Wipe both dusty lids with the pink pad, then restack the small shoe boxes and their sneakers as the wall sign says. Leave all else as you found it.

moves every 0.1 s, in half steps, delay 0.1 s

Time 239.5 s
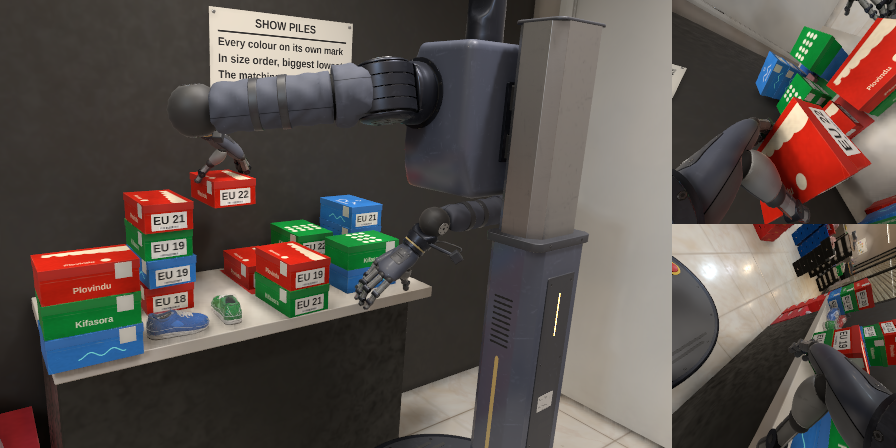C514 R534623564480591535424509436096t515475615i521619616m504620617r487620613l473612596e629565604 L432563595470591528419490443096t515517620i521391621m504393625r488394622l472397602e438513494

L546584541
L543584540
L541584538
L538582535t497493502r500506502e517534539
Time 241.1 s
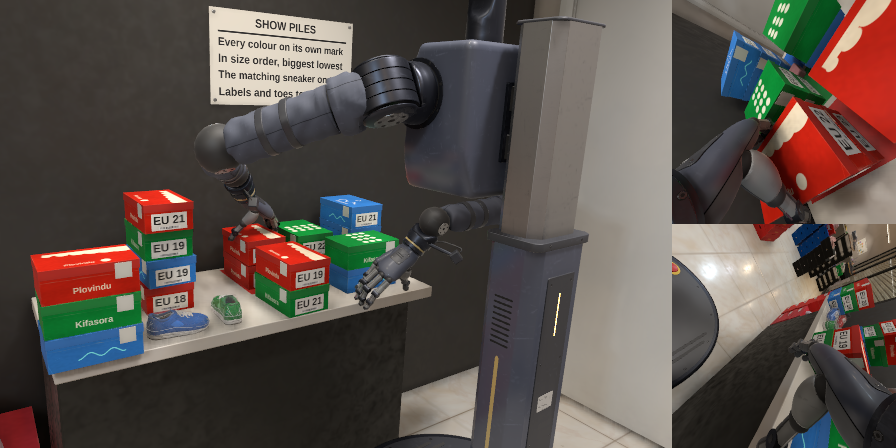C514 R534623564480591535424509436096t515475615i521619616m504620617r487620613l473612596e629565604 L446599610470591528418491443096t515520620i521389621m504393625r488393622l473398603e445529510

L502504500t499502498i500497498m500497498r500496498l500495497
Lt499503498i500497497m500496497r500496497l500494496
Lt504506496i500492494m500490493r500493495l499490493
Lt499504497i500493495r500492495
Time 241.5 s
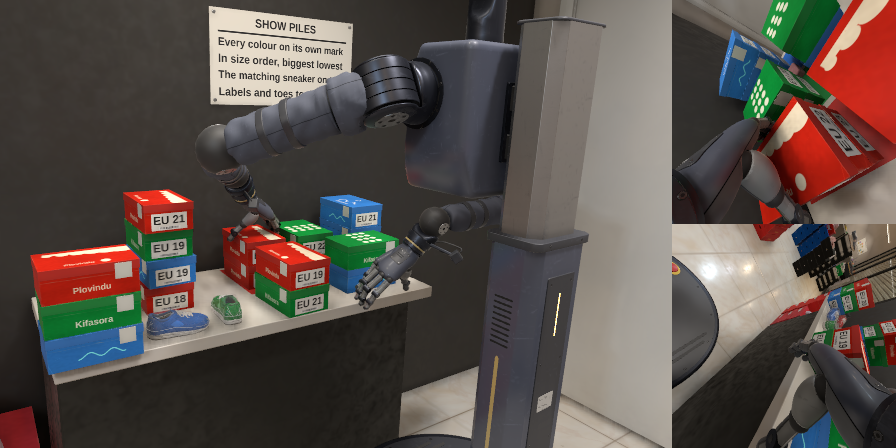C514 R534623564480591535424509436096t515475615i521619616m504620617r487620613l473612596e629565604 L447600610470591528418491443096t517525616i521382616m504385619r488386618l473390598e445529510

Li500497499r500492495
L500496500t498500499m500498499l500496496
L500476498
L497452497t501500500l500498498
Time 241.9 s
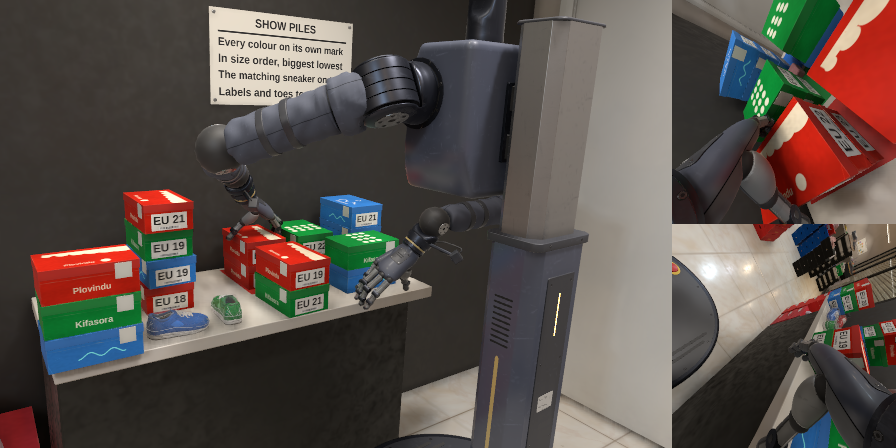C514 R534623564480591535424509436096t515475615i521619616m504620617r487620613l473612596e629565604 L447598610470591528418491443096t515525615i521381616m504381617r488380614l473386595e444528509

L492426490
L484410481500498498500
L471408467e480452463
L460416455499498496500
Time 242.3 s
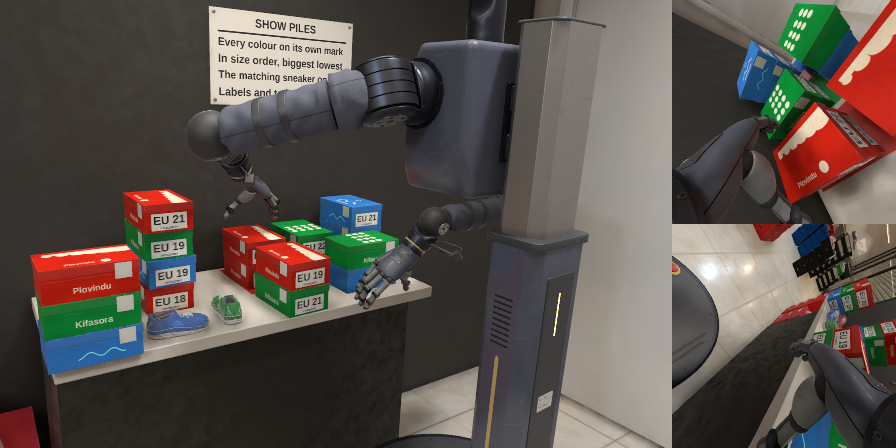C514 R535623564480591535424508436096t515475615i521619616m504620617r487620613l473612596e629565604 L443580605470591528419491443096t515525615i521381616m504381617r488380614l473386595e440520503

L450426449498496498500
L445434444
L442438441
L438444440
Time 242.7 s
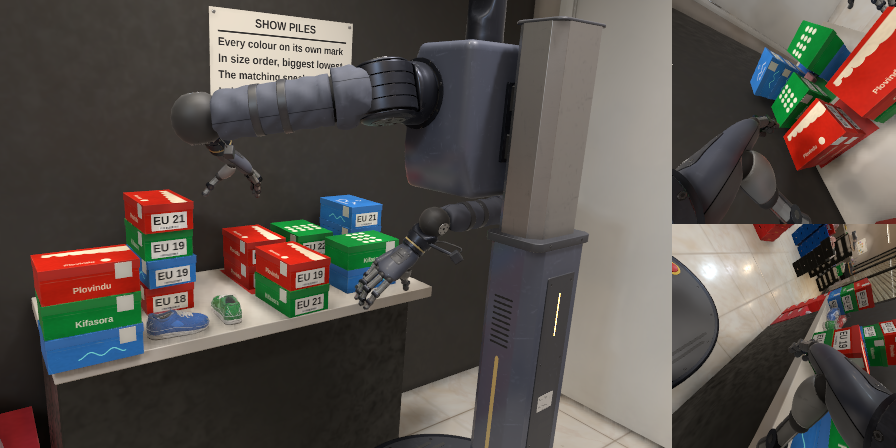C514 R534623564480591535424508436096t515475615i521619616m504620617r487620613l473612596e629565604 L431564593470592527420491441096t515525615i521381616m504381617r488380614l473386595e438513491

L433452437498498500500l499498498
L430462433498498502500e499476457
Re495496507 L426474434e501480459
L424484432e505490464
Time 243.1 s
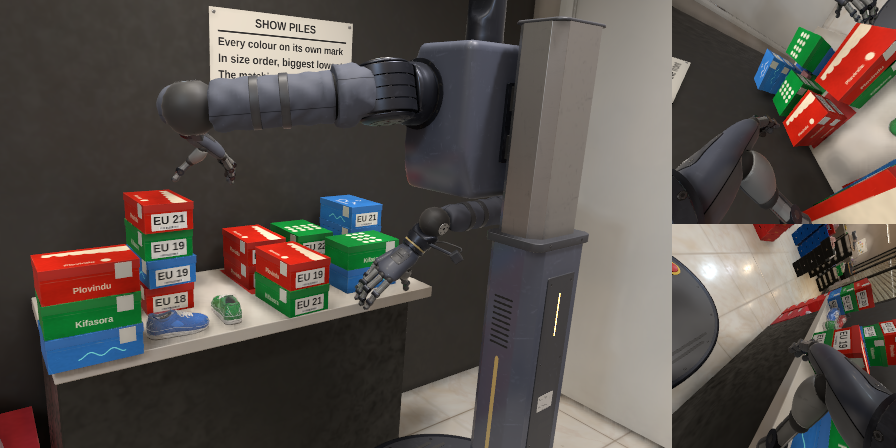C514 R535623564480591535424509436096t515475615i521619616m504620617r487620613l473612596e629565605 L415555578469591527420490441096t515525615i521381616m504381617r488380614l472386595e438509481

L424496432500500500500e504498472
L427506436e505496476
L440510449502500502500e501500487
L458510464
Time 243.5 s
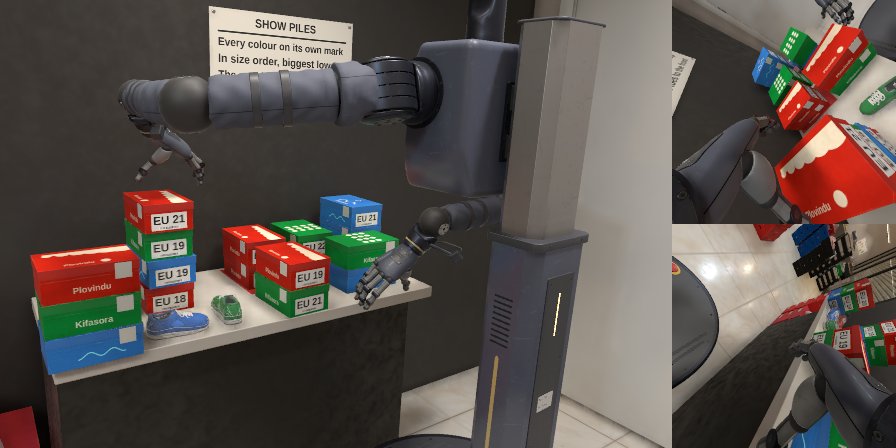C514 R535623564480591535424509436096t515475615i521619616m504620617r487620613l473612596e628565605 L400556565469591528420491441096t515525615i521381616m504381617r488380614l472386595e439508476

L480506482
hold
hold
hold
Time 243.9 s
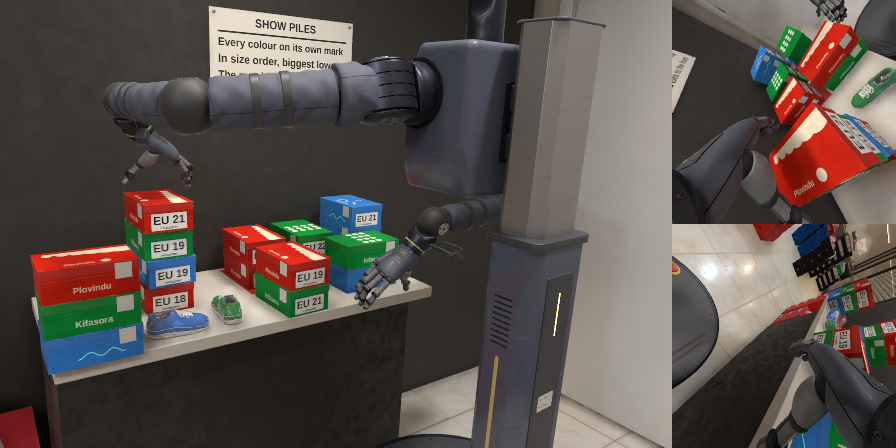C514 R535623564480591535424509436096t515475615i521619616m504620617r487620613l473612596e628565605 L397557562469591528420491441096t515525615i521381616m504381617r488380614l472386595e439508476

hold
L500522500
L500544500t500498502i500503503m500504503r500505503l499508506
L500548502t500495503i500504503l500512509
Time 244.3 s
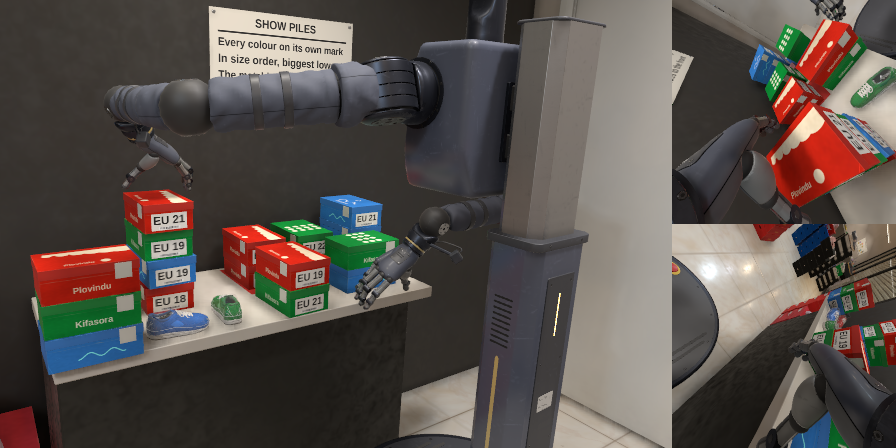C514 R535623564480591535424509436096t515475615i521619616m504620617r487620613l473612596e628565605 L397563562469591528420491441096t515525616i521382617m504383619r488383615l472391599e439510476

L500538500i500506504m500505504r500505503
L500526498t500496502i500507504m500505503r500504503l500505503
L500516500i500506503m500505503r500504503l500501501
L500508500t500500501i500501500m500506503r500504503
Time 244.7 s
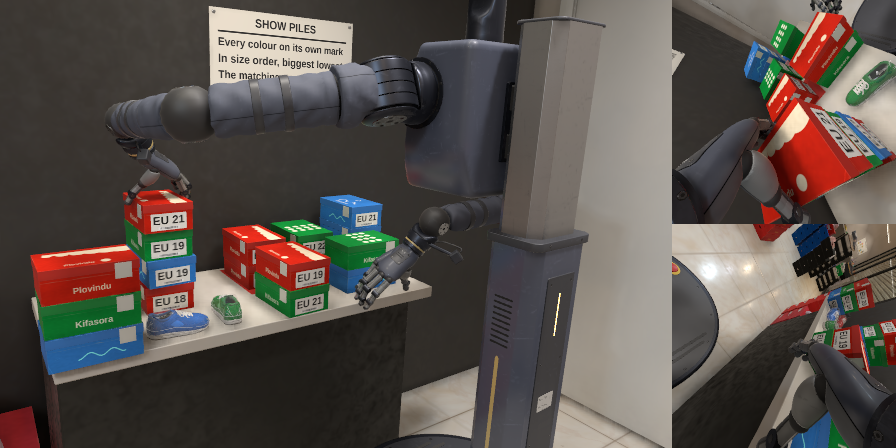C514 R535623564480591535424508436096t515475615i521619616m504620617r487620613l473612596e628565605 L397568562469591528420491441096t514521618i520388621m504389623r488388619l472399604e439512477

L500506500t501502499m500505503r500506503l500504502
Lm500505502r500506502l500504502
Lm500505501r500506501l500504502
Lt500499500m500501500r500502500l499499499
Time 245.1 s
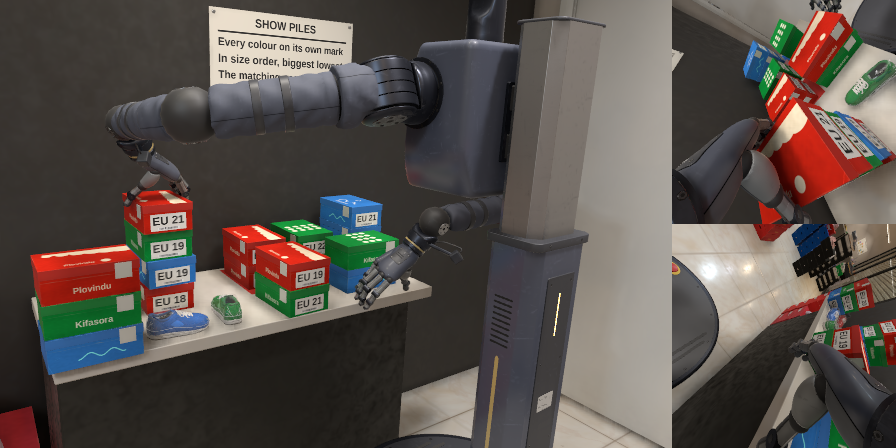C514 R535623564480591535424509436096t515475615i521619616m504620617r487620613l473612596e628565605 L397568562469591528420491441096t515524617i521387620m504394625r488394621l473404607e439512477

Lt500491503i500503501m500501500r500502501l499493496
L500498500t500485505i500506502m500503500
L500490500t500482506i500509503m500506501r500504501
L507480505t500486504m500508501r500505501
L525472519t499489503r500506502
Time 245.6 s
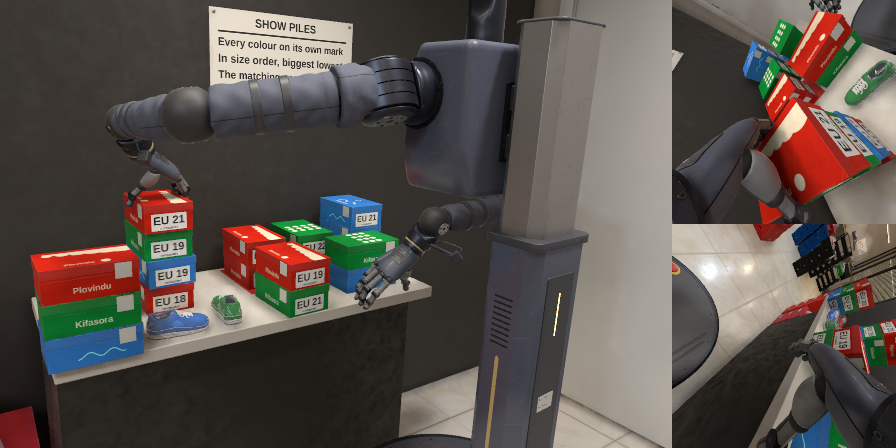C514 R534623564480591535424509436096t515475615i521619616m504620617r487620613l473612596e628565605 L398566563469591528420490441096t517516621i521389620m504392625r488393621l473400605e439512477

L546468533t497490502m500509502r500506502
L568472549500502500500t496491502e497486505
L580482560
L588496565500502498500
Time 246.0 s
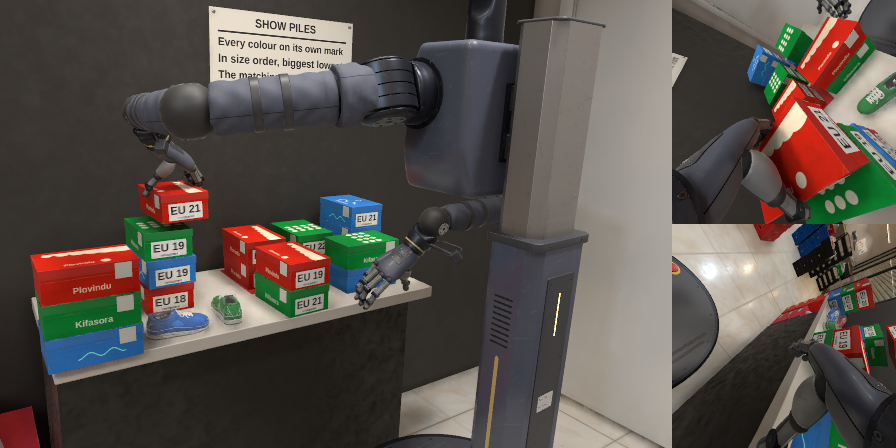C514 R534623564480591535424509436096t515475615i521619616m504620617r487620613l473612596e628565605 L409561571469591528420490441096t517516621i520390621m504392625r488393622l473400605e439510478

L588506567t495491502
L584520566
L580532567
L572538570e500516557
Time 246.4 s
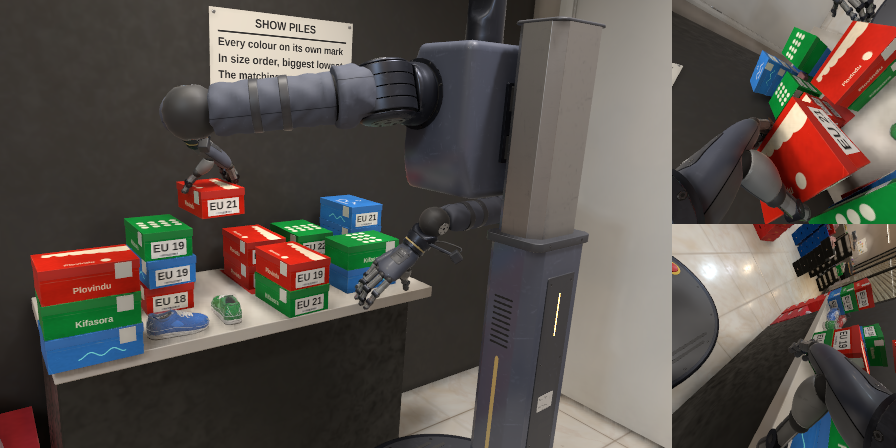C514 R534623564480591535424509436096t515475615i521619616m504620617r487620613l473612596e628565605 L428565586469591528419490442096t515517621i520390621m504393625r488393622l473400604e438513487

L565538576e502514567
L560540579502502500500
L557542576t495491501m501509501r501506501
L543540556
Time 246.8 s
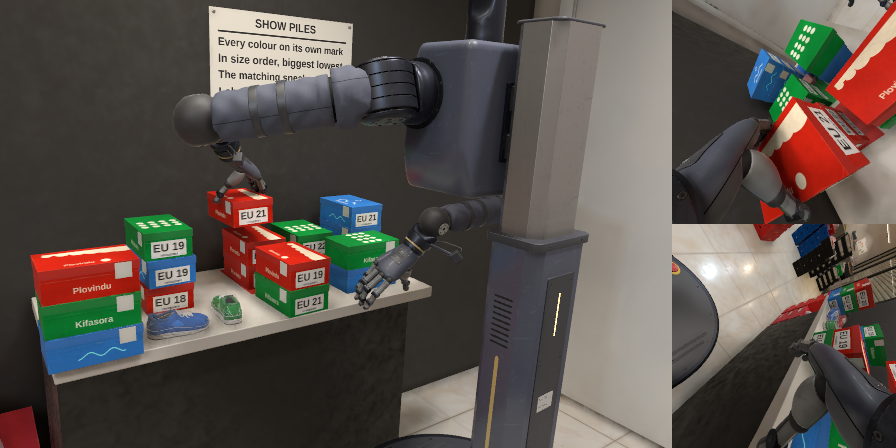C514 R535623564480591535424509436096t515475615i521619616m504620617r487620613l473612596e628565605 L442574603470591528419491442096t515517621i520390621m504393625r488393622l473400604e440518502

L526534533
L511520514
hold
hold
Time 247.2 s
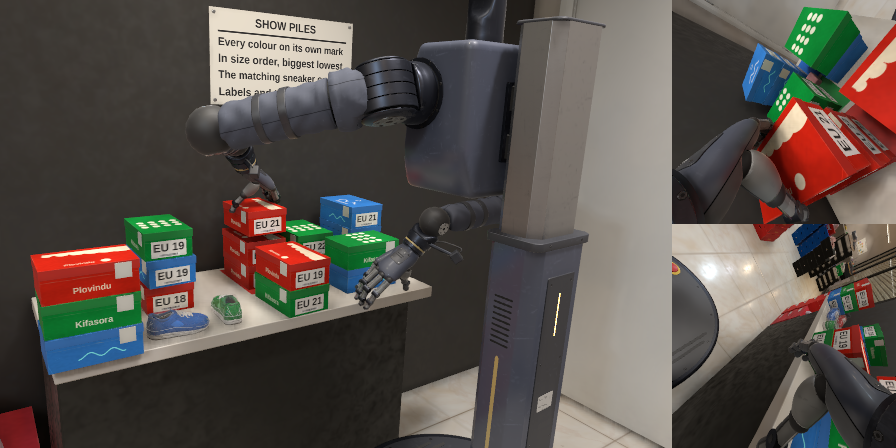C514 R534623564480591535424509436096t515475615i521619616m504620617r487620613l473612596e628565605 L447580610470591528419491442096t514516620i521390621m505393625r488393621l472400604e441521507

hold
Lt497493501m500510501r500507502
hold
L500504498
L497512497
L498516498t499496501i500503501m500504501r500503501l500499499
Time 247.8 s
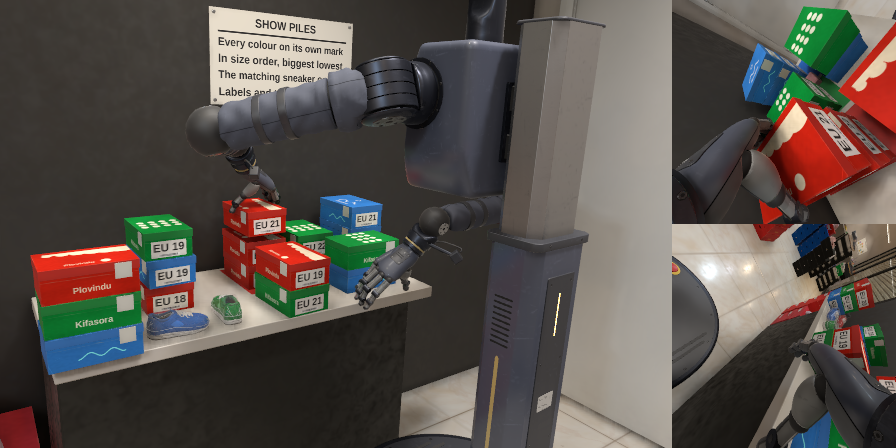C514 R534623564480591535424509436096t515475615i521619616m504620617r487620613l473612596e628565605 L447582610470591528419491442096t514516620i521391621m504393625r488394622l472399604e441521507

L500512500t500499500i500499500m500499500r500499500l500500501
L502506500t500501499i500498499m500498499r500498499l500498499
L502504500t499502498i500498498m500497498r500497498l500497498
Lt502504499i500497498m500497498r500496498l500497498
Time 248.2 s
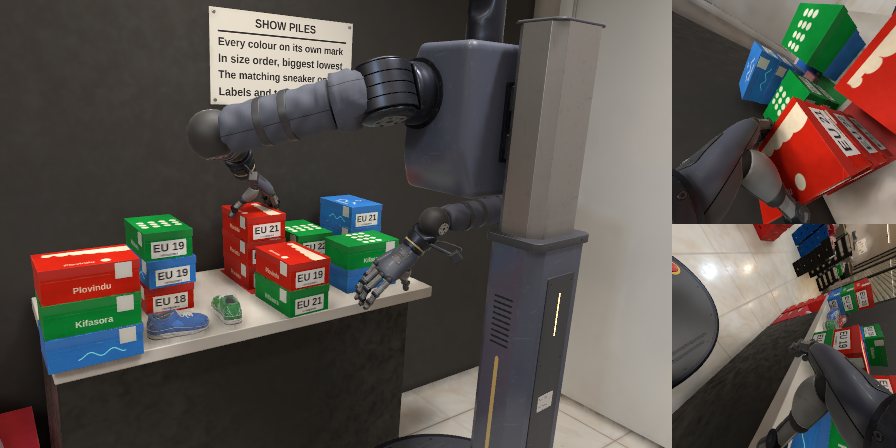C514 R535623564480591535424509436096t515475615i521619616m504620617r487620613l473612596e628565605 L447584610470591529419491442096t515519618i521388620m504391624r488392621l473398604e442522507

Lt499506497i500493495m500491494r500492495l500493496
Lt500507497i500493496m500491494r500492495l499486490
L500500498t499503498i500497499r500492495
hold
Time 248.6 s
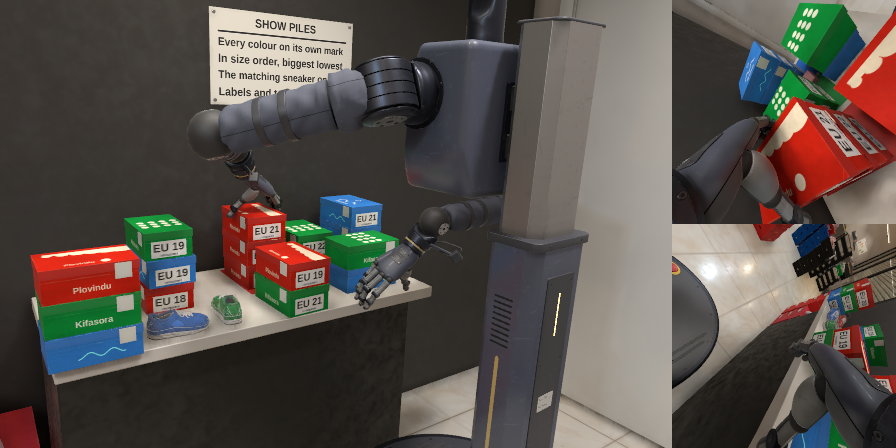C514 R535623564480591535424509436096t515475615i521619616m504620617r487620613l473612596e628565605 L447584610470591529419491443096t515525616i521381615m504382618r488384616l472388597e442522507

L500486498
L499462496500498500500
L491448488504492501500e488470474
L480448472510482500500t501500500i500499500
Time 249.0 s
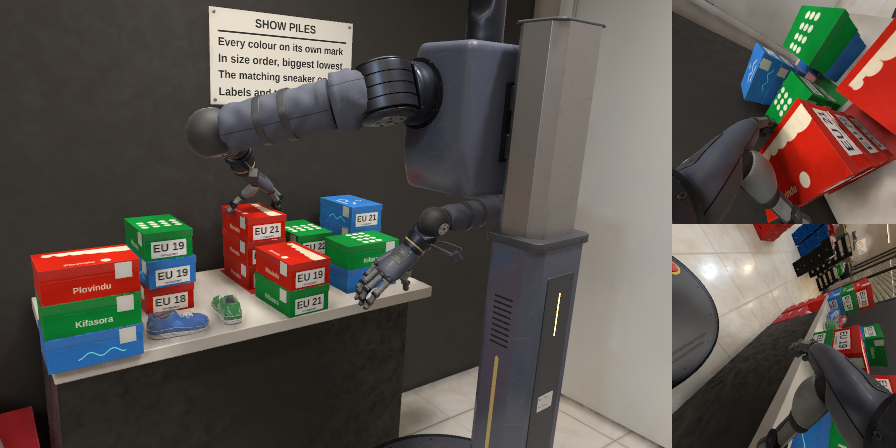C514 R535623564480591535424509436096t515475615i521619616m504620617r487620613l473612596e628565605 L446577608469591529420492440096t514525616i521382617m504381617r488380614l472384593e440519504

L470458457514476497500
L466472448516470497500
L463486442518466498500
L464492438516466501500
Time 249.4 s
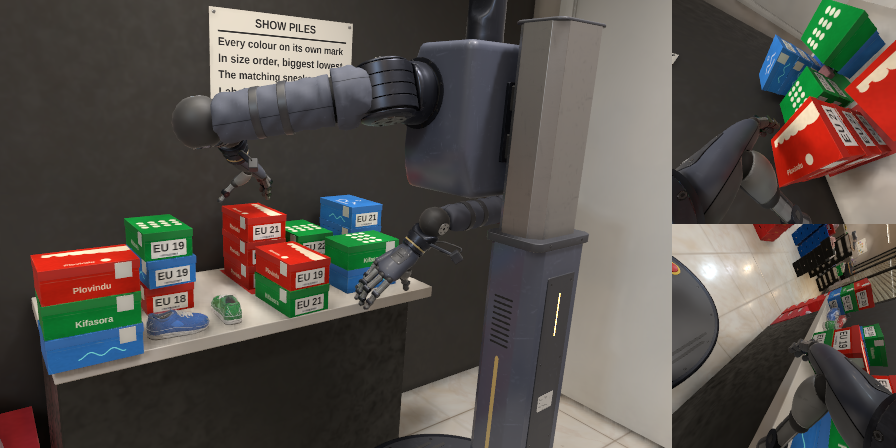C514 R534623564480591535424509436096t515475615i521619616m504620617r487620613l473612596e628565605 L439570599464588532433500426096t515525616i521381616m504381617r488380614l472384593e439515487

L465494432515466503500
L466496428515466503500
L468498425513466503500
L467498423511466504500
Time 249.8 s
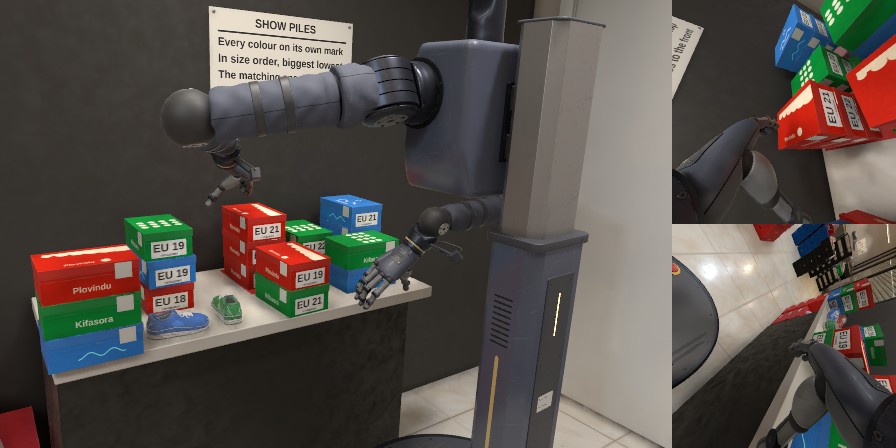C514 R535623564480591535424508436096t515475615i521619616m504620617r487620613l473612596e628565605 L431569584454583531455508411096t515525616i521381616m504381617r488380614l472384593e441512468

L468498419507466503500
L471498412505466503500
L470498406504466501500
L469498402502466500500
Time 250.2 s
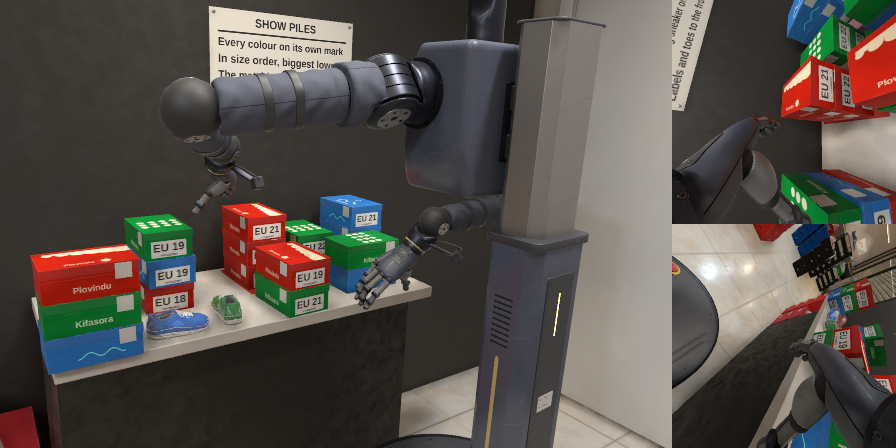C514 R534623564480591535424509436096t515475615i521619616m504620617r487620613l473612596e628565605 L424569564445581523479513403096t515525616i521381616m504381617r488380614l472384593e447506452

L466500401500466500500
L464502401498466498500
L459502403495466497500
L455504403493466497500
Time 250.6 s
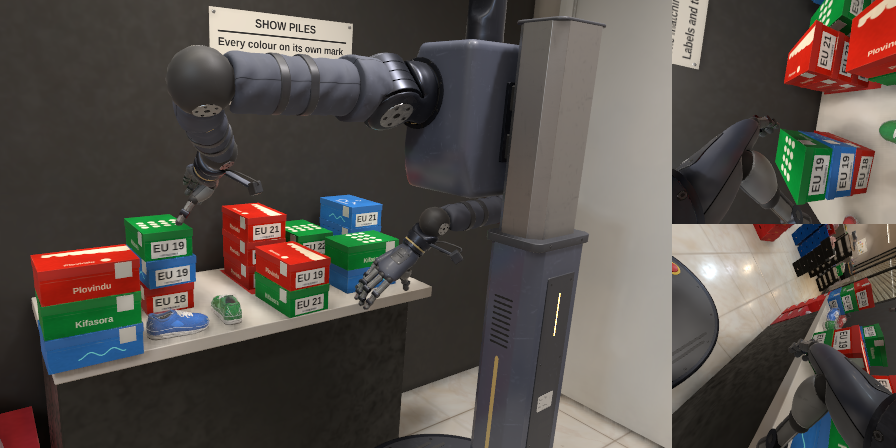C514 R535623564480591535424509436096t515475615i521619616m504620617r487620613l473612596e628565605 L415569539442581505508512401096t515525616i521381617m504381617r488380614l472384593e454495441

L449506407491466496500e526474470
L444506410489466496500
L440508413489466494500
L436510413487466495500
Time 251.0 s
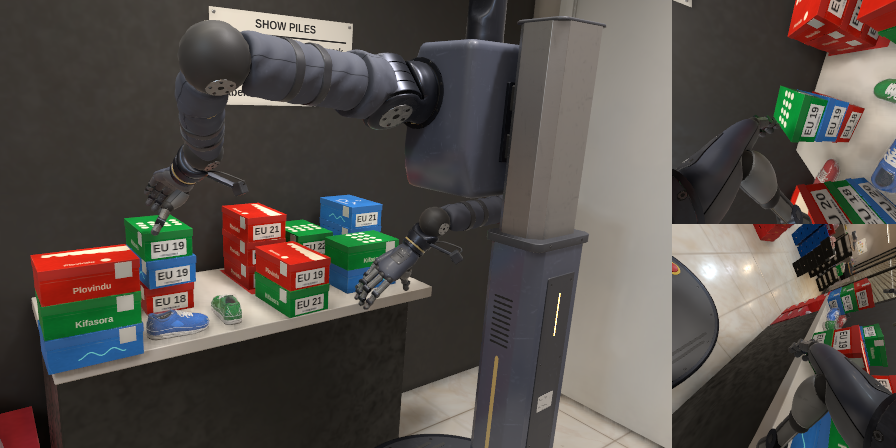C514 R535623564480591535424509436096t515475615i521619616m504620617r487620613l473612596e628565605 L405570520445583487530506405096t515525616i521381617m504381617r488380614l472384593e459490436

L431510419487466495500
L428510421486466493500
L436510432488472492500
L450508449489478496500
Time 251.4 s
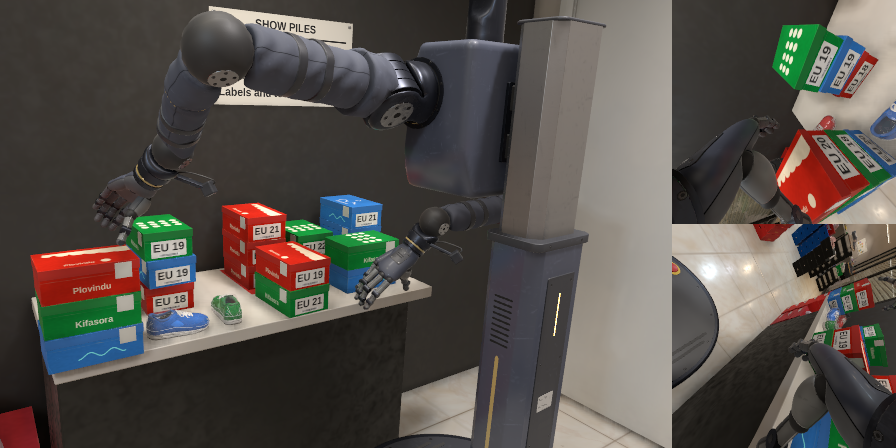C514 R535623564480591535424509436096t515475615i521619616m504620617r487620613l473612596e628565605 L390572501456583466554494416096t515525616i521381617m504381617r488380614l472384593e458489437

L469504470493486497500
L487502488
hold
hold
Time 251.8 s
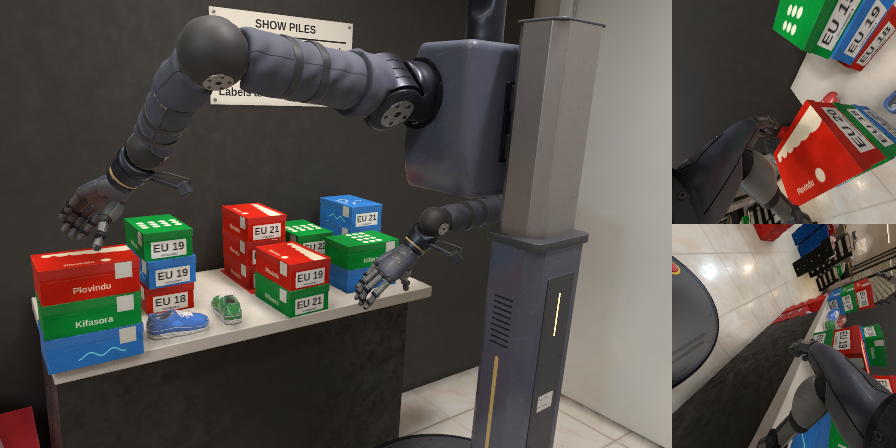C514 R534623564480591535424509436096t515475615i521619616m504620617r487620613l473612596e628565605 L384573495461583459560490421096t515525616i521381617m504381617r488380614l472384593e457490438

L500522500
L500544500t500498501i500507504m500504503r500505503l500504504
L500546500t500495503i500508505m500505504r500506504l500505504
L500538500t500495503i500507504m500505503r500506504l500505504
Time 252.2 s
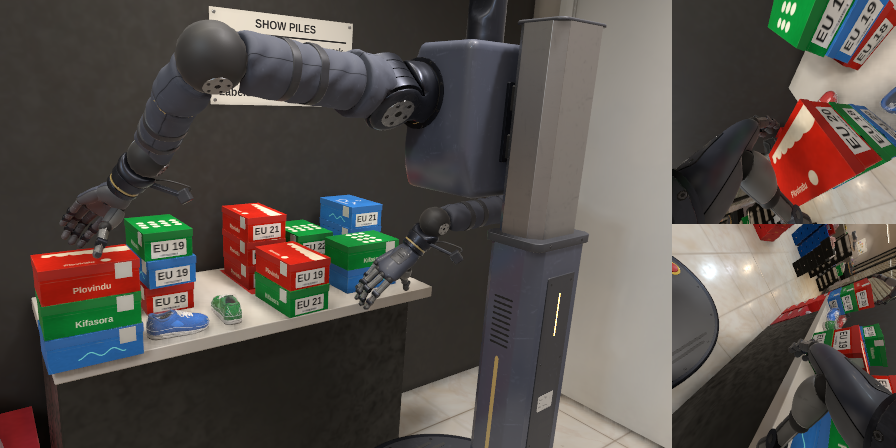C514 R534623564480591535424509436096t515475615i521619616m504620617r487620613l473612596e628565605 L384580495461583459560490421096t515523617i521386620m504384620r488384616l472387596e455493440

L500526502i500507504m500506503r500505503l500505503
L502518500i500502501m500506503r500506503l500505504
L502512498t501501499i501501500r500506503l500505504
Lm500504502r500505502l500505503
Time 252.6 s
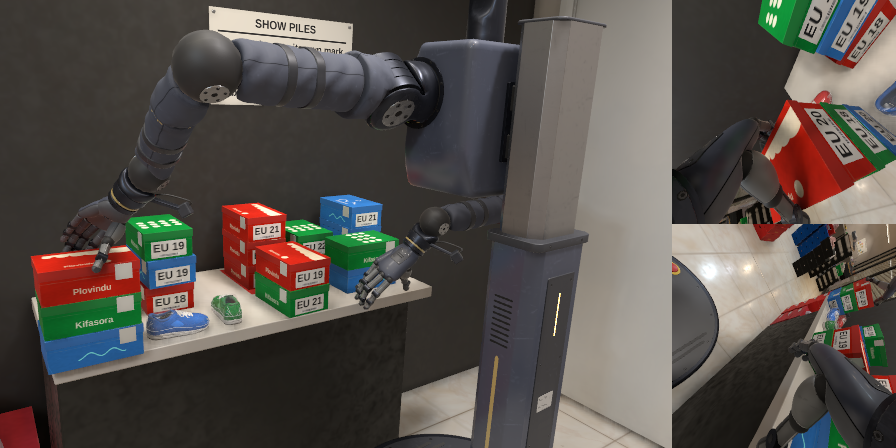C514 R535623564480591535424508436096t515475615i521619616m504620617r487620613l473612596e628565605 L384583495460583460560491421096t513524617i520386620m504390623r488390620l472392600e454494441

Lm500504502r500505501l500505503
Lm500504502r499504501
Lm500504501r499506500l500500501
Lm500505500r500505500
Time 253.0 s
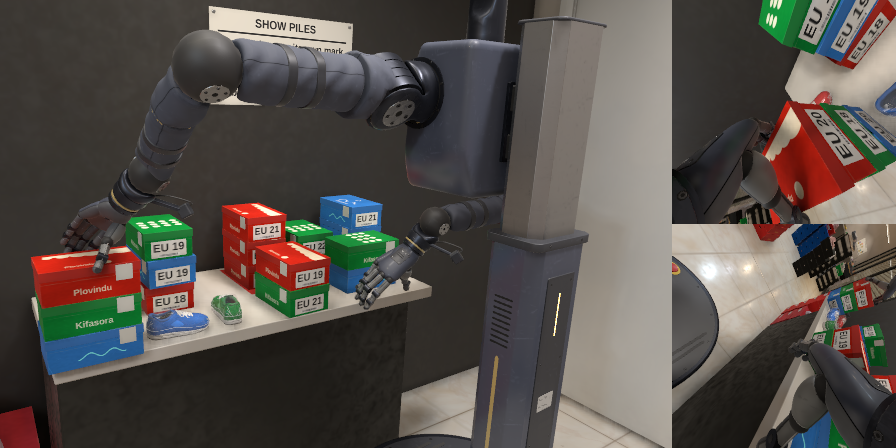C514 R535623564480591535424508436096t515475615i521619616m504620617r487620613l473612596e628565605 L384584495460583460560491421096t513524616i520386621m504395626r487397622l472397603e455494441

Lr500505500l500501501
L502500498i501504502m500499500r500501500l500503502
L504488501496502499500t502493503i501511504m499500500r500502501
L513472514498508500500t501486505i501514505m500503500r500503501
